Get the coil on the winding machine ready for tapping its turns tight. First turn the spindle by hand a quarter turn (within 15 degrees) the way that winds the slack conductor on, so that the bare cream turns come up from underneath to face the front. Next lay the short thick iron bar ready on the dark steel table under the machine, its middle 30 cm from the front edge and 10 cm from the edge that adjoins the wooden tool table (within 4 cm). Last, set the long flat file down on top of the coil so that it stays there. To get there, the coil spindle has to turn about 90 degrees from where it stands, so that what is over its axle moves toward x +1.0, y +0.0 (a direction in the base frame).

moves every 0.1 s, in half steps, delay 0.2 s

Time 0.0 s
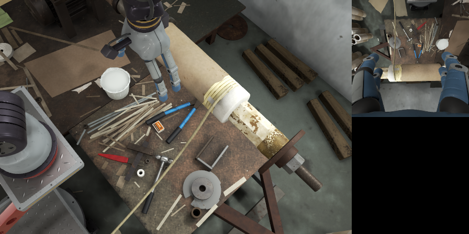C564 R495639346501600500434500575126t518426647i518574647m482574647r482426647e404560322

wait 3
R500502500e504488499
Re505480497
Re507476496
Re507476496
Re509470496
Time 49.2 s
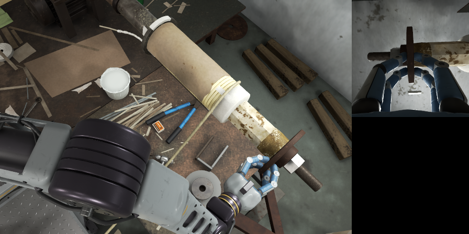C564 R573697306572528563434500575008t519489647i518512646m482513646r482489646e483598278

R512456510482500518500
R513456511482500518500
R513450511484498518500
R515450513484498518500
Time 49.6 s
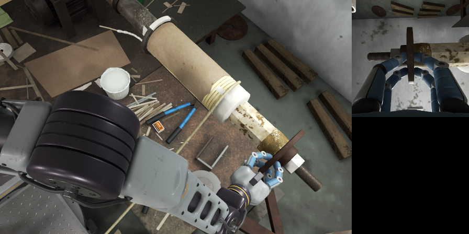C564 R574693306566547558434500575008t519489647i518512646m482513646r482489646e480587282

R515454513482500518500
R518456515482500518500
R518458516484500518500
R520460518484500518500
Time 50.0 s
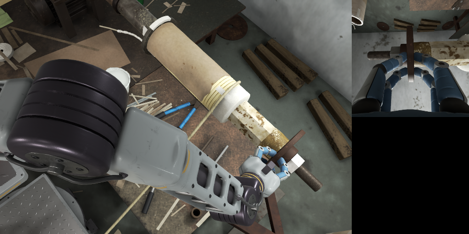C564 R575689308558563551434500575008t519489647i518512646m482512646r482489646e477579287

R523462519482500518500
R523464519482500518500
R523466521483500516500
R523468519485500516500
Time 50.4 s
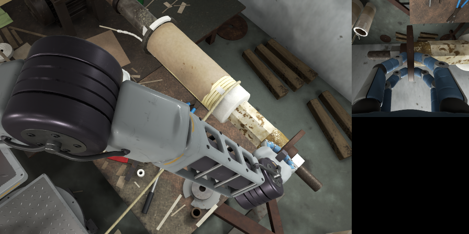C564 R577685309547577542434500575008t519489647i518513646m482513646r482489646e476575292

R522470518489500513500
R520474516492500508500
hold
hold
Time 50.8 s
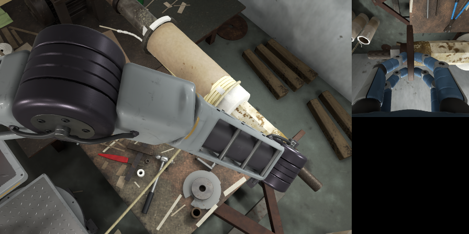C564 R579683311537586534434499575008t519489647i518513647m482513646r482489646e477576296

hold
R515492513t499513494i500482492m500482492r500517492
Rt499500500i500499500m500499500r500501500
Rt500499500i500501500m500501500r500499500
Rt500499500
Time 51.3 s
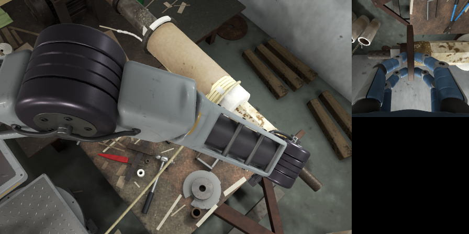C564 R580683311537587533434500575008t519489647i518513647m482513646r482489646e478577297

Ri500500499r500500499
Rt500500499i500501500m500501500
Rt500495500i500504500m500504500r500496500
Rt500491499i500507500m500509500r500492500
R500500500t499493499i500505499m500507500
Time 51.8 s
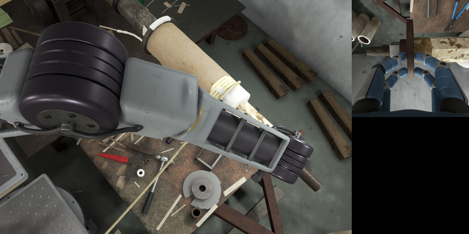C564 R581682313537586534434500575013t519486647i518516647m482515646r482486646e478577298

Rt499497499i500502499m500503500r500497500
Rm500499500
Rt500501500
R495490495t500496500i500505500m500504500r500495500
R487470489t500492500i500509500m500508500r500491500
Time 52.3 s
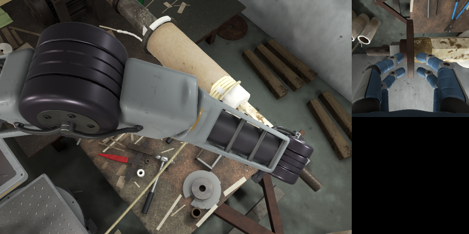C564 R581682313537586534434500575025t518479646i518520646m482521646r482480646e478577298

R475446481502502502500t500489500i500511500m500511500r500488500
R464426475507506503500t500489500i500512500m500512500r500488500
R447424481513512505500t500489500i500512500m500512500r500488500
R431436501522518507500t500489500i500512500m500512500r500488500
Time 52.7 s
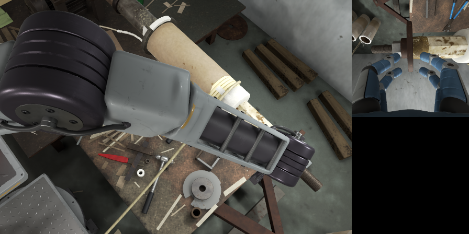C564 R578674310537586534434498575043t518470646i518529646m482529646r482471646e475572297

R422462526530522508500t500489500i500512500m500512500r500488500
R421486542533526509500t500489500i500512500m500512500r500488500
R424506552533526511500t500489500i500512500m500512500r500488500
R424514556533526511500t500489500i500512500m500511500r500488500
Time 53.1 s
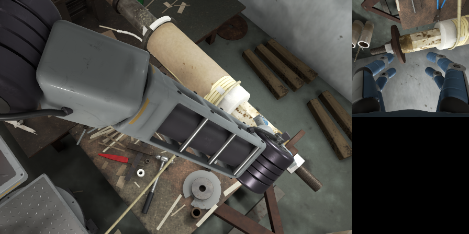C564 R563663312539581544446482582071t518456646i518543646m482544646r482456646e464557294

R424514556533526509500t500489500i500512500m500511500r500489500
R423514558533524509500t500488500i500511500m500511500r500489500
R425516560533524509500t500489500i500511500m500512500r500489500
R427516557535526509500t500489500i500511500m500512500r500488500
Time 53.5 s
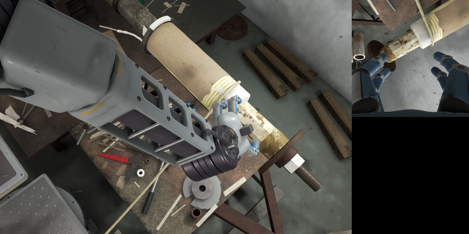C564 R547665324544572554465459584100t518442647i518558647m482557647r482442647e457550297

R425516560535526509500t500489500i500511500m500511500r500489500
R425518560533526511500t500490498i500511498m500511498r500489498
R428520561533526511500t500493498
R430522561535526509500t500495498
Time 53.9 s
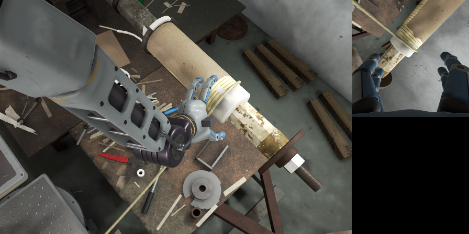C564 R531668337551561562483437576126t518427647i518573646m482573646r482427646e454547300

R432526560535526509500t500498499m500501499
R434530562533526509500
R436532563533526509500t500501500
R436536563533526509500
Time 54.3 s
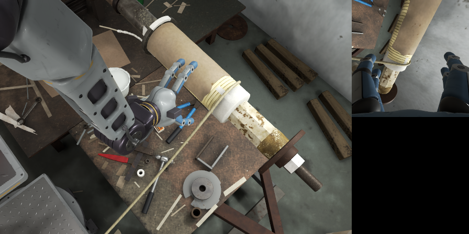C564 R517673351559549565501420559126t518421644i518578645m482578645r482422645e457549308

R438540563533526509500
R439542567533526509500
R451546573528522506500
R468552579522518505500
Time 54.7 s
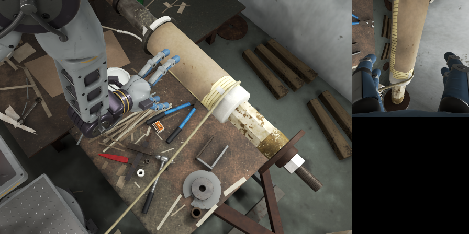C564 R504680364568538563517409537126t518422644i518578645m482578644r482422645e464560324

R490550572515512503500
R507540558508506500500
R514526536
R508512517
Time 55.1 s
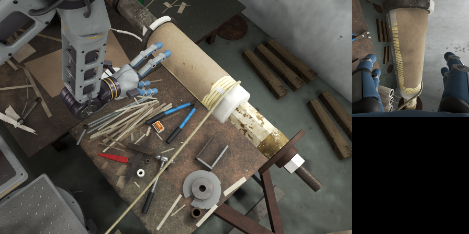C564 R498690380574531559523405521126t518422644i518578645m482578644r482422645e465576349

hold
R500500500
hold
R508502506t500503502i500497502m500497502r500503502
R522508518t500505502i500493503m500495502r500507503
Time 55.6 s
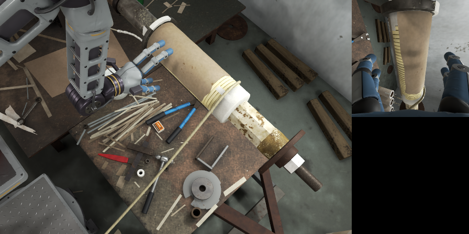C564 R500693383574531559523405520126t518422644i518578645m482578644r482422645e465580354

R540518532t500502501i500498501m500499500r500503501
R553524544m500499500
R558524548t500499500i500501499r500498499
R555522545
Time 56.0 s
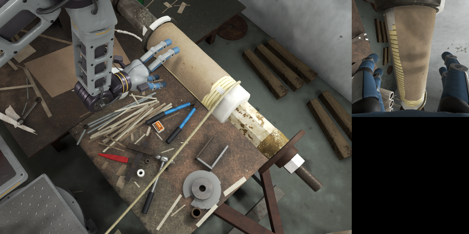C564 R506695388574530559523405520126t518425646i518574647m482575646r482427647e465581355

R545520537
R532514526
R518508515
hold
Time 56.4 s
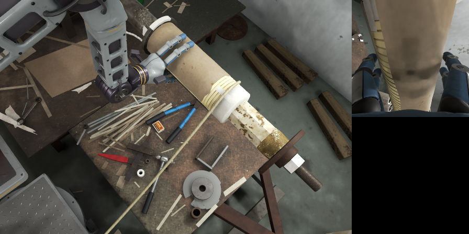C564 R517700397574530559523405520126t518425646i518574646m482575646r482425646e466586357

hold
Rt500503501i500496501m500496501r500501501
Rt500507501i500493501m500493501r500504501
Rm500493501r500505501
Rt500504500i500495500m500494500r500505500
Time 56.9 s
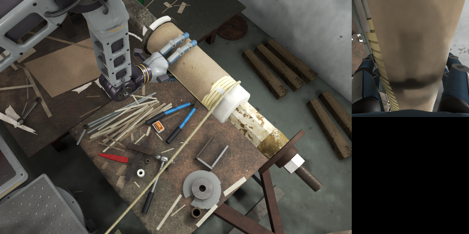C564 R518701398574531559523405520126t518425646i518574646m482574646r482425646e466587358

Rt500503500i500501500m500499500r500504500
Rm500501500r500504499
Rt500503499r500504499
Rt500498500r500504500
Rt500507502i500485503m500483503r500513503
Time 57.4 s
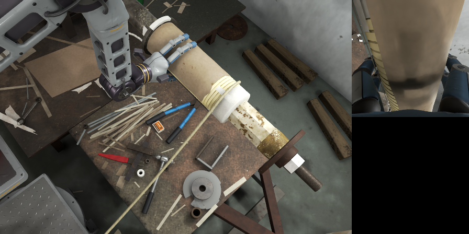C564 R518700398574531559523405521121t518433647i518570646m482569646r482433647e466587358

Rt500518503i500469504m500468504r500528504
Rt500528503i500456503m500455502r500542502
Ri500459503m500457502
R502500500i500459502r500542501
R505502503498500502500
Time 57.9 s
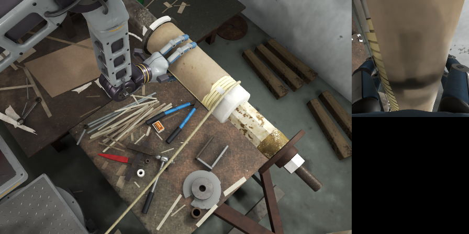C564 R518700398574531559523405520115t518435647i518566647m482566647r482435647e466587358

R510504508
R517508513495500505500
R525510519492500508500
R530514522490500512500
R532516524487500515500
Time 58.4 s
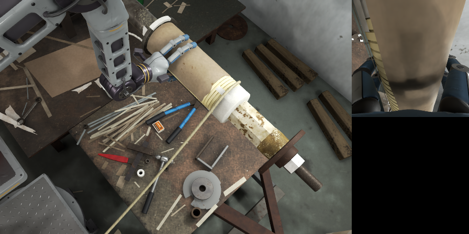C564 R518701398574532559524405522115t519436648i518567647m482567647r482436647e466586358

R530518524485500516500
R530520524484502518500
R528522523480502521500
R527522521477500524500
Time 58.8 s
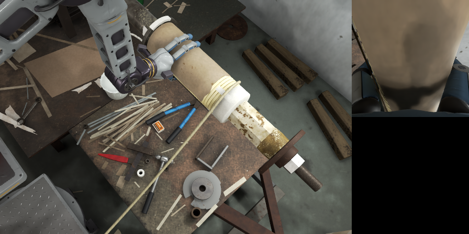C564 R520702399570543556532410529114t519437647i518566646m482566646r482438647e464581357

R524522517474500528500
R522524518472500531500
R522524518472500529500
R522524516475500526500
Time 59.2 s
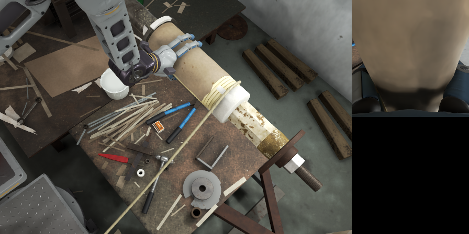C564 R521703400565555552541416536113t519437647i518567645m482567645r482439647e461577356

R522524518480500521500
hold
R522524518
hold
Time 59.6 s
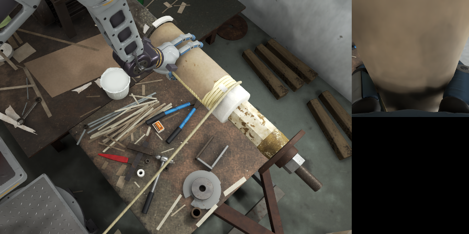C564 R521703400560564548548423542114t519437647i518567645m482567645r482439647e460573355

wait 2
R522526518482500518500
R522526516477500524500
R522528516473500527500
R522530516470500531500
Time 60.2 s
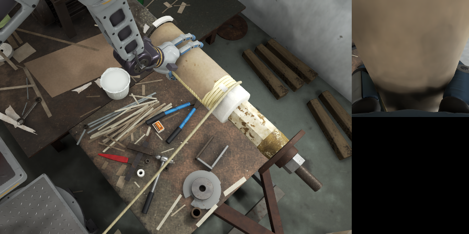C564 R520703399559566547550425544114t519438647i518567644m482567645r482440647e459572355

R522532514469500534500
R522532514467500534500
R519534512467500534500
R517534511467500534500
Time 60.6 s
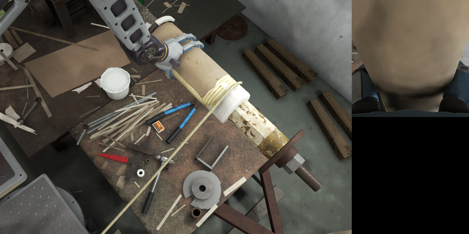C564 R520704399550577539558436551114t519438647i518567644m482567644r482440647e457569354

R517536511467500534500
R516536509467500534500
R516536507467498536500
R514538507467498536500
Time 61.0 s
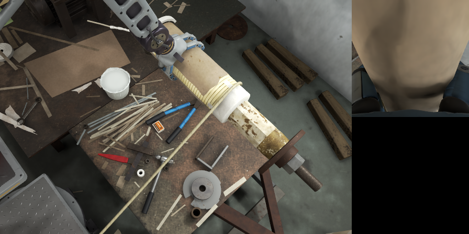C564 R520704399540587528566451558114t519437647i518567644m482567645r482440647e456568355

R512538506467498536500
R510538506465498537500
R509538504465498537500
R509540502467498534500
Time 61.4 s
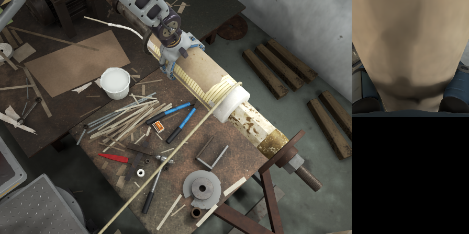C564 R519704398527595518571468562113t519437647i518567644m482567645r482440647e456569355

R509540502472498529500
R507540503475498526500
hold
hold
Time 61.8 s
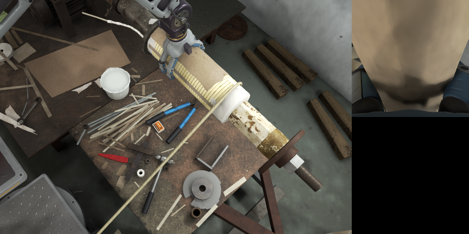C564 R519705398516598509574482565114t519437647i518567644m482566645r482439647e457572357

R508540500482498518500
hold
hold
hold
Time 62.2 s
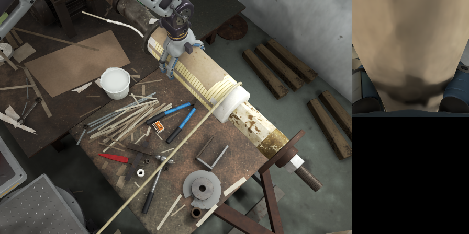C564 R519705398515599507574484565114t519437647i518566644m482566645r482439647e458572357

hold
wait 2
R507528503487498513500t500515503i500476505m500475505r500522503
R505516503490498508500t500502500i500496501m500496501r500504501
R504508501493498506500t500500501i500501500m500500501r500500501
